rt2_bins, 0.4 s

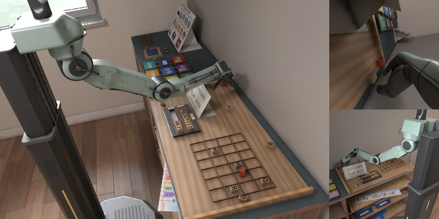R 835 331 907, 64 9 -76, -15 99 0, 21, tips 20 28 149, 20 84 150, 8 53 89, -13 48 79. Base. Camera 280 -1024 1802, 9 81 -58, 98 -19 -12

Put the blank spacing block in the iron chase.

0 127 128 110 129 129 125 207 128 128 128 128 128 128 128 128 128 128 128 128 128 128 128
